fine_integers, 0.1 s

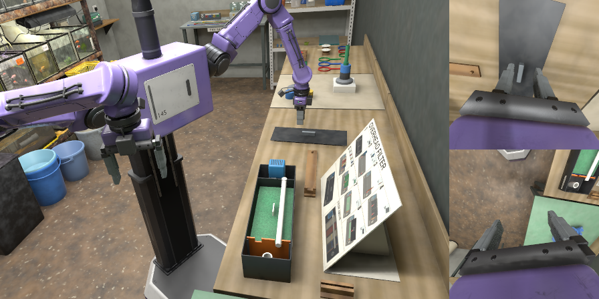R 400 -311 379, 0 0 -100, 64 76 0, 94. L 244 573 86, 0 0 -100, -45 89 0, 41. Base. Camera 975 -567 791, -63 57 -53, 71 70 -10
40005,-31085,37917,10782,29498,21,9400,24377,57341,8577,7305,-30552,56,4138,0,0,0

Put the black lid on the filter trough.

40012,-31099,37916,10782,29499,25,9400,25088,57607,8017,7301,-30554,52,4138,-11,0,-2
